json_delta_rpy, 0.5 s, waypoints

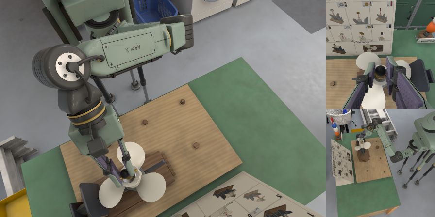R 773 -162 301, 62 -5 -78, -8 -100 0, 20. Base. Camera 863 -102 736, -37 20 -91, 51 86 -2

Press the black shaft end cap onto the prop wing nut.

{"arm": {"position": {"x": -1.7, "y": 1.0, "z": -8.0}, "rotation": {"roll": 0.1, "pitch": 0.2, "yaw": 0.1}, "grip": 0.00}, "base": {"forward": 0.0, "left": 0.4, "turn_left": 0.0}}
